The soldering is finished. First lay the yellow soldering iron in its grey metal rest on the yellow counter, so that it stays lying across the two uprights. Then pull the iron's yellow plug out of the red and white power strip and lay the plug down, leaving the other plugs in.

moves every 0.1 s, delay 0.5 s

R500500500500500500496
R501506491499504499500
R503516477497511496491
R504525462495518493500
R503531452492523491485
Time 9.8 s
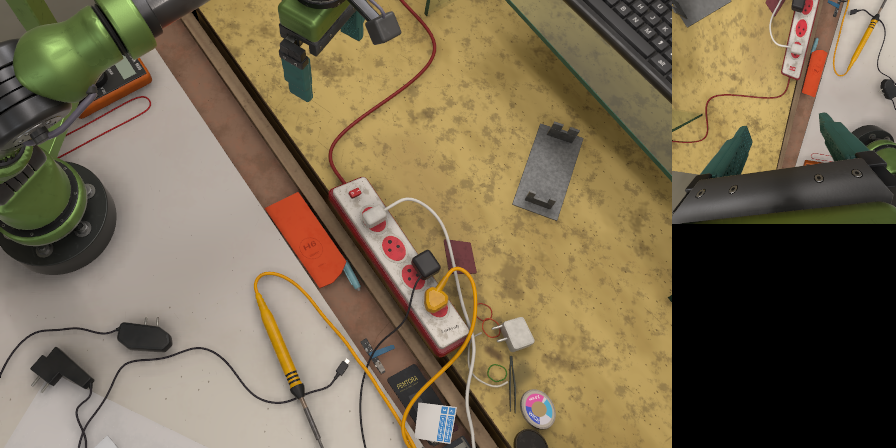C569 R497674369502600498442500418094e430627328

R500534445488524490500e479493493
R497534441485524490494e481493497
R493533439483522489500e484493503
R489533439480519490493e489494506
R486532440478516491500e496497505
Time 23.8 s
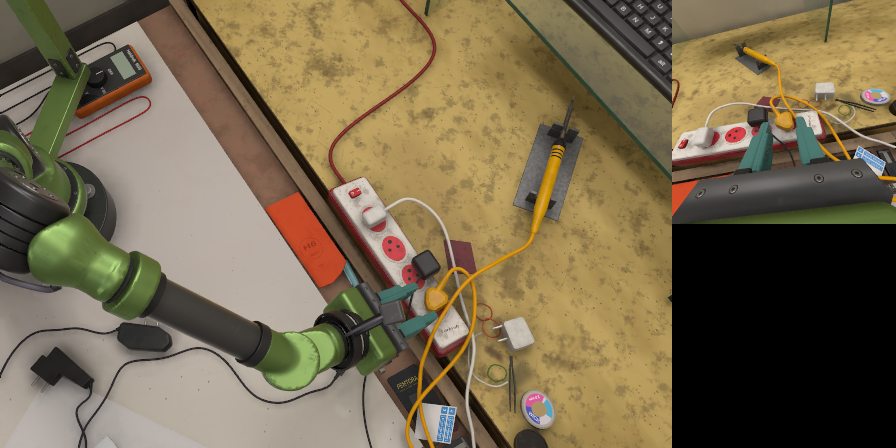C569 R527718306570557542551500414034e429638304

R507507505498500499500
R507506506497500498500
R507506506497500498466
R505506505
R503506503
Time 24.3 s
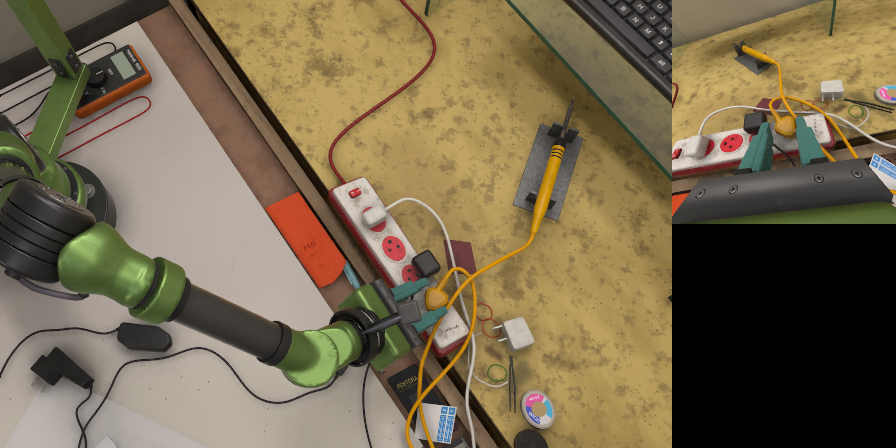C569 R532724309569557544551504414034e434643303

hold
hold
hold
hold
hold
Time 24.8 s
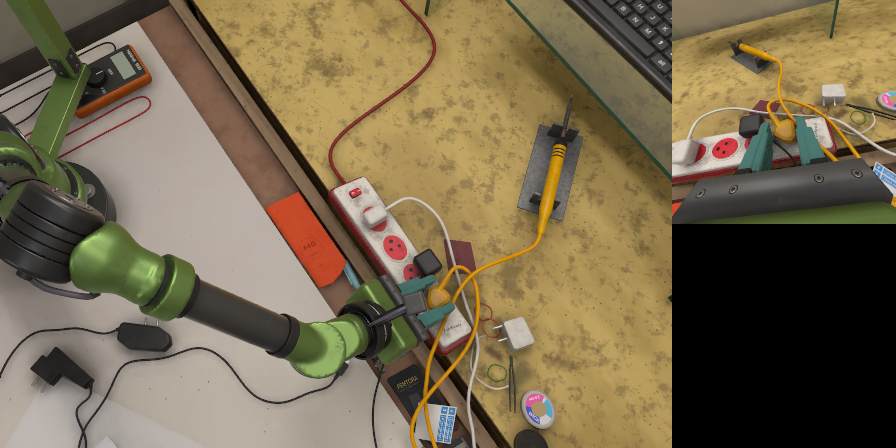C569 R534725311570557543552501414034e436644303

R500500500500500500500
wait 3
R500500500500500500510
R500500500500500500503
R500500500498500499500
R501500501494500497500
R501500502493500496500
R503500501495501497500
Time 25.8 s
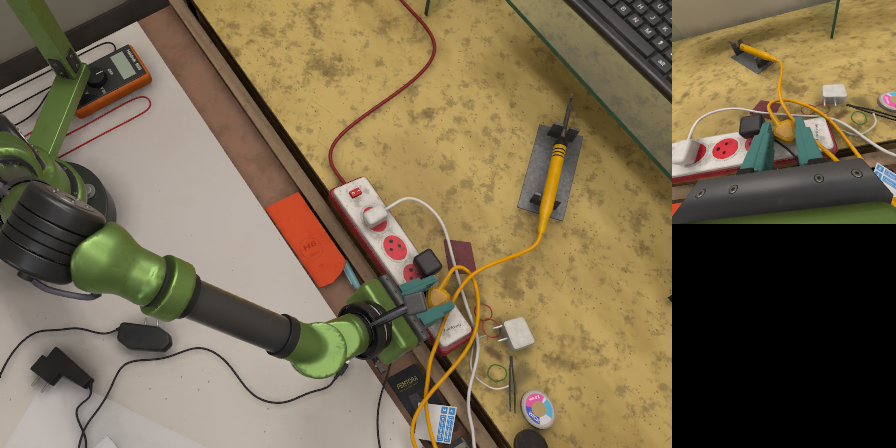C569 R534725311570557543552501414031e436644303

R504501501
R504503501501500500500
R503504500502500501500
R502504500501501501466
hold
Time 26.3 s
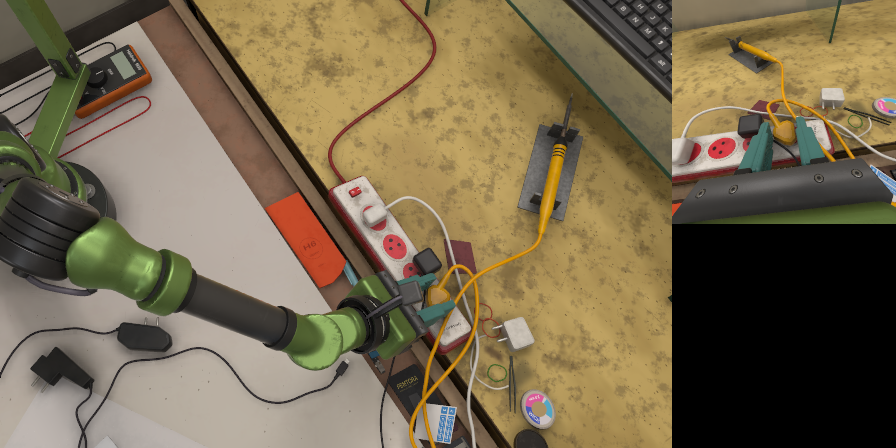C569 R534725311573557538551492415034e435642304

hold
R502503500499500500500
hold
hold
hold
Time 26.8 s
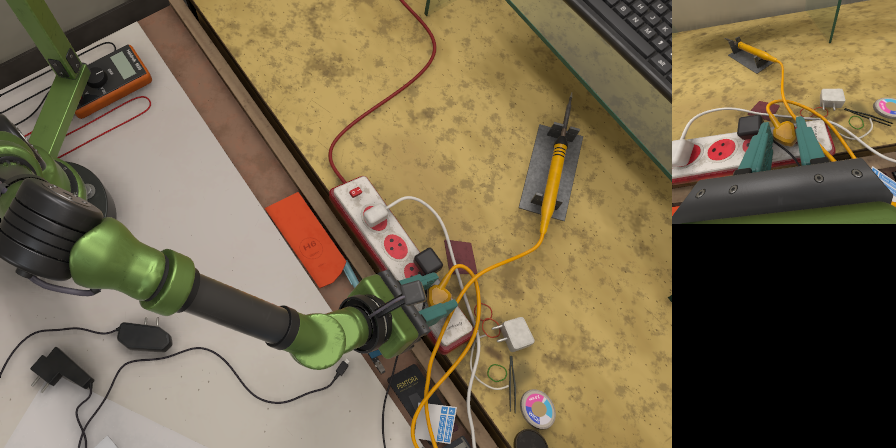C569 R535725311572557539551494414034e435643304

hold
R501504499497500498500
R500504499494500496500
R500504499492500495500
R500503499491501496500
R500503499490501496500
R500503500490500496500
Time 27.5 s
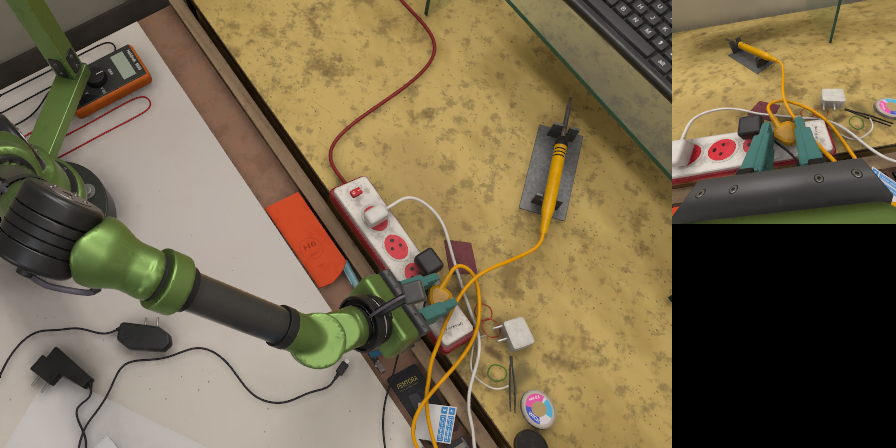C569 R535725311572557539551494414031e435643304

R500503499492500496500
R500504499494500497500
hold
R500505499
R500505499498500500500
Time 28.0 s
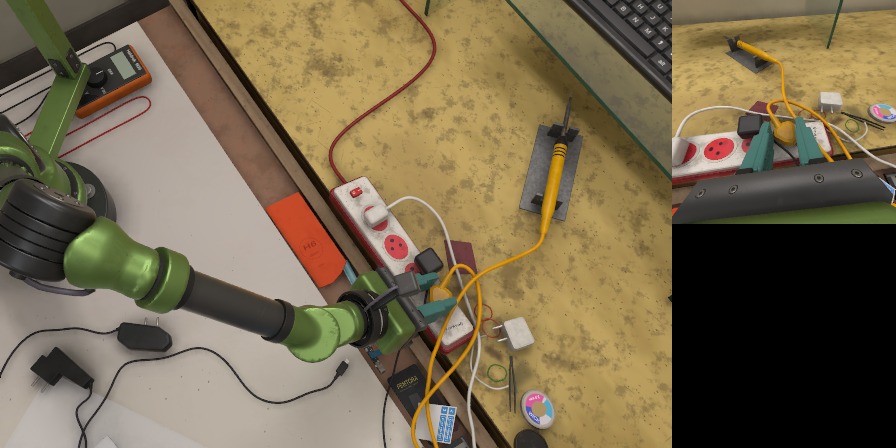C569 R535724312576556534551482416032e433642303

hold
hold
R501501499501501503500
R501496498503501506500
R501492499504501508500
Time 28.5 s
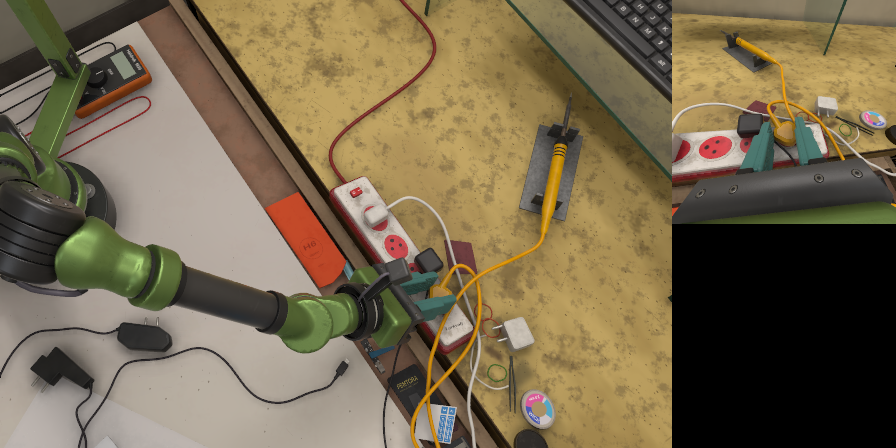C569 R535724312578555531550476417031e432641303

R502490500504501509500
R502491501503501510500
R502491501501501511500
R501492501500501510500
R501494501500501508500
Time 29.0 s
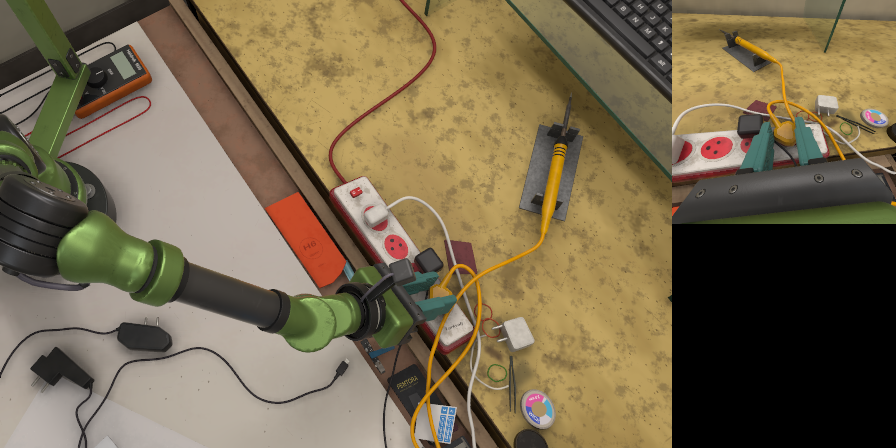C569 R535723311575558532551480416031e434639307

R501497500500501505500
hold
hold
hold
R502499509500503501500
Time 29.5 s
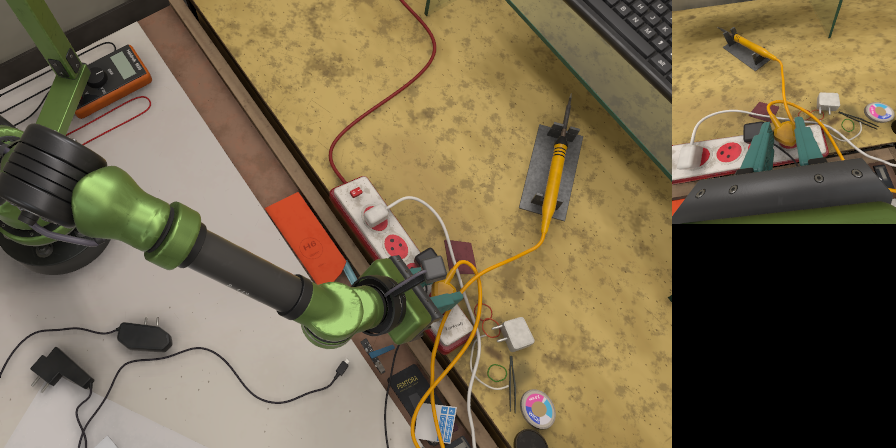C569 R536719312564570532552493415031e438636316

R505498520500507502500
R508499528500510503500
R510501531500511503500
R512505530499512502500
R514509526499513501500
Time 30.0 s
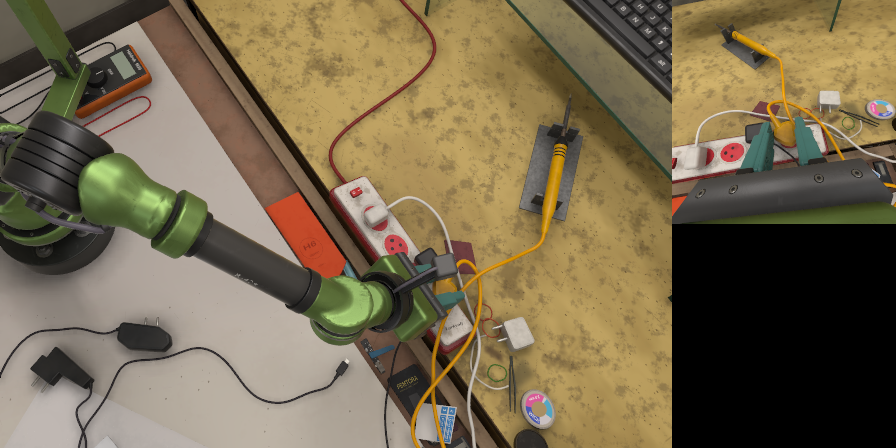C569 R536718312562572532551494414031e438636318

R516513523499513500500
R516515522499512500500
R515516519499510500500
R514516516499508500500
R511516512500506500500
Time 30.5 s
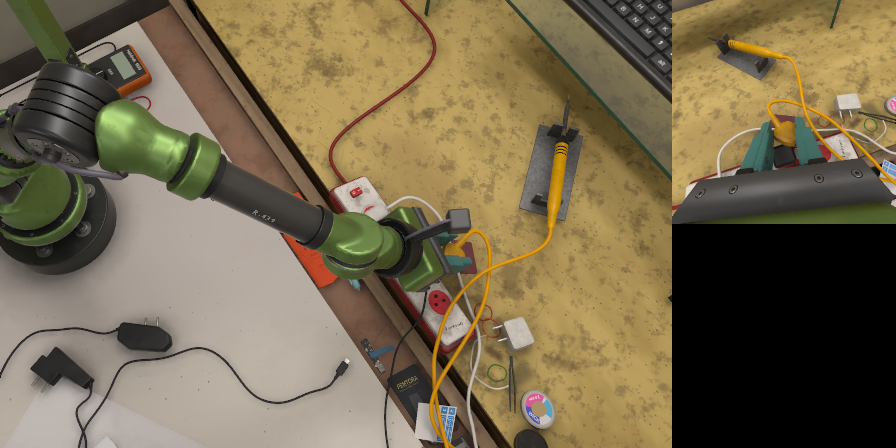C569 R541719327563575519533496406031e442634332

R508514509500504500500
R505510504
R502507502
R501505501
R500504500
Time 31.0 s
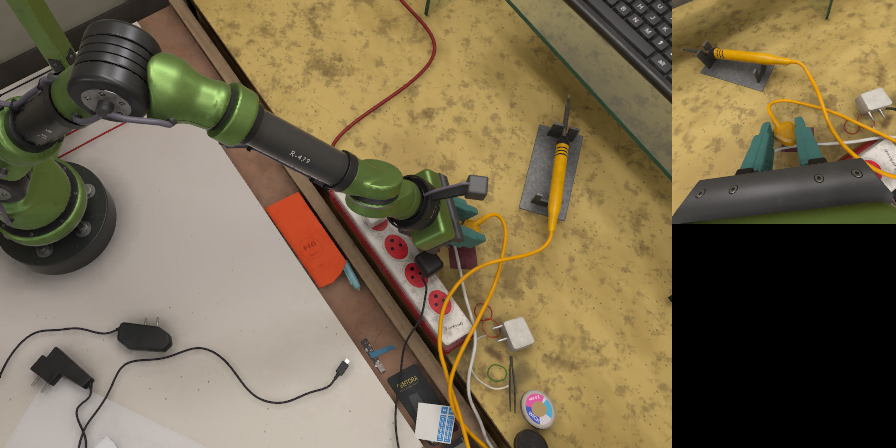C569 R550727337565575505515494401031e450639344

hold
hold
hold
hold
hold
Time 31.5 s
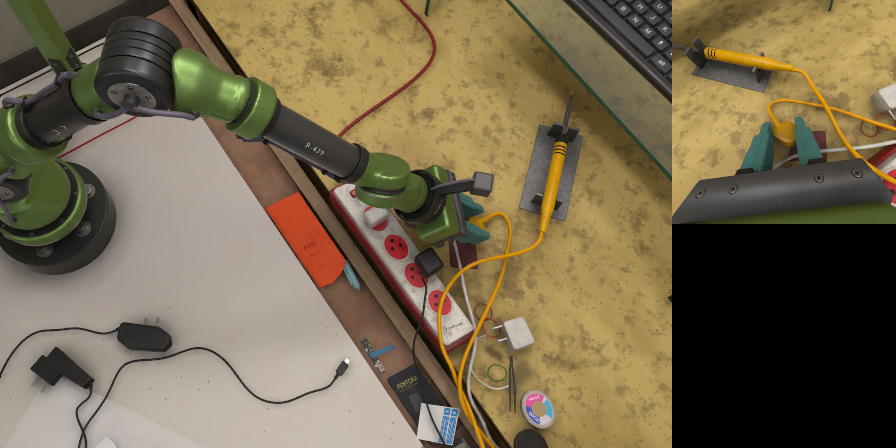C569 R551732339566575503512494401031e452642345

hold
hold
hold
hold
hold
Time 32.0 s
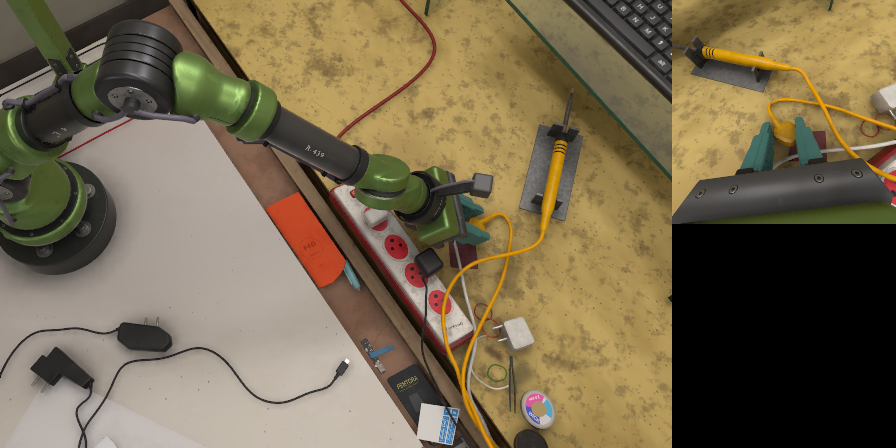C569 R551732338566575503512494401031e452642345

hold
hold
hold
hold
hold
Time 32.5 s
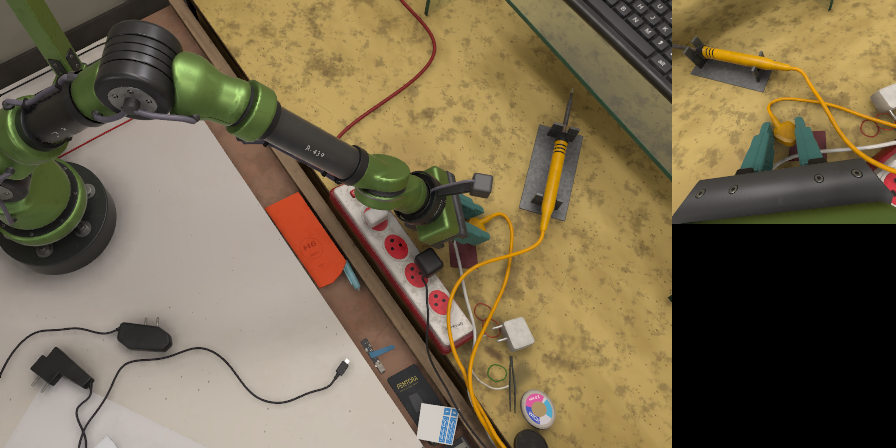C569 R551732338566575503512494401031e452642344

R500501501500500500511
hold
hold
R500501500
hold
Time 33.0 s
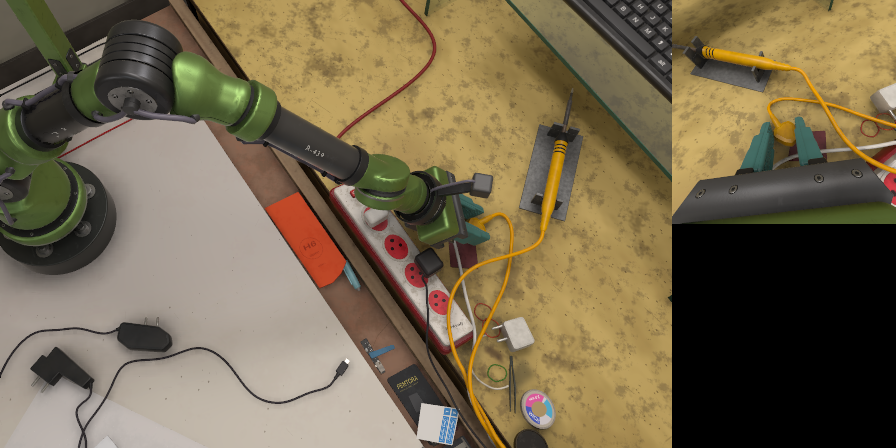C569 R551732338566575503512494401031e452642344

hold
R500495500
R499486500
R496478500501499500506
R493473499501497499500
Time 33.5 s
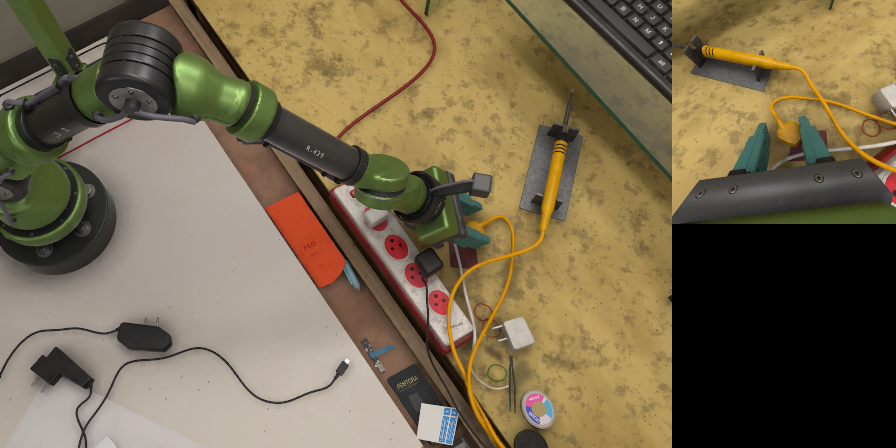C569 R551732338566575503512494401042e452642344

R489470500502494497515
R484466500504491495500e473479468
R481465500504489494518e469480463
R481466500504489493500e470483471
R483470501504490494505e475487481
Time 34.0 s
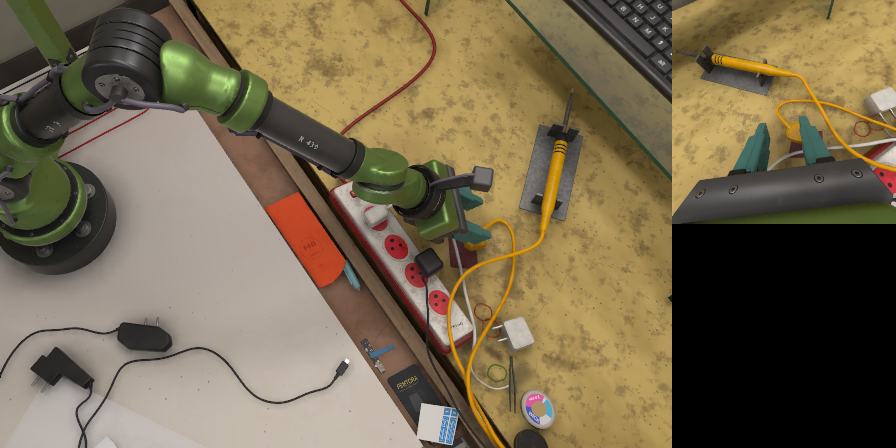C569 R550724338566575505514495401042e448637345

R487476500503492496500e480491487
R491485500502495498500e488495493
R496494500
hold
hold
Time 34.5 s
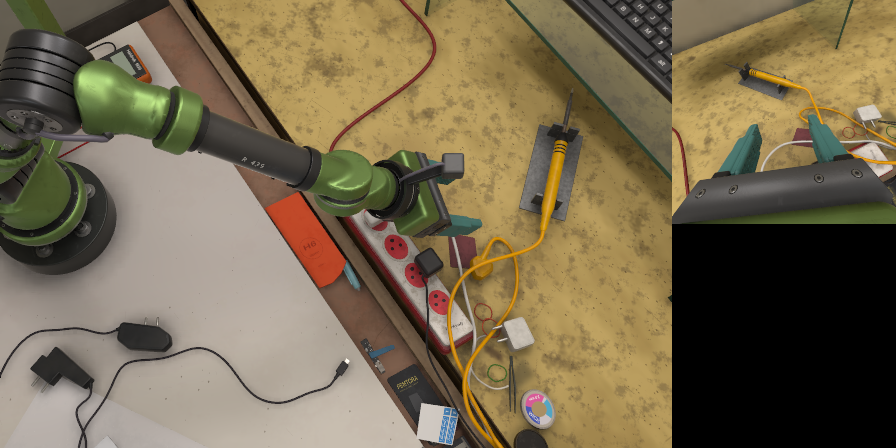C569 R540707339571566522531499405071e433628331

R500500500
hold
hold
hold
hold
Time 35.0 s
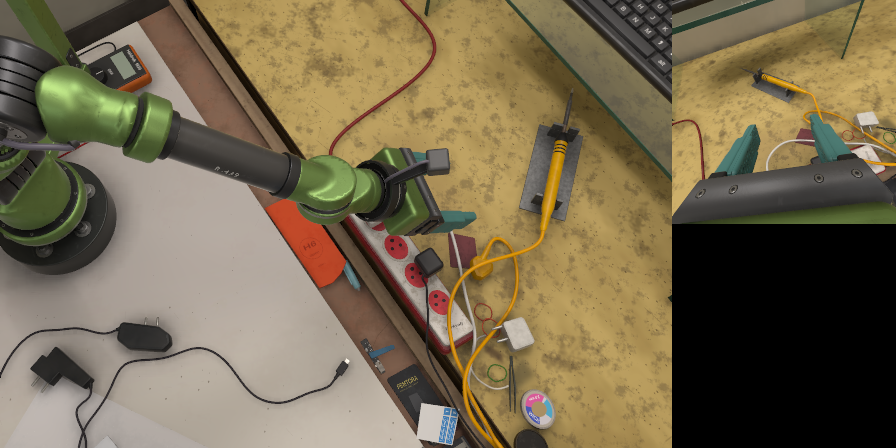C569 R538703339572565527535500406071e430626329

hold
hold
hold
hold
hold
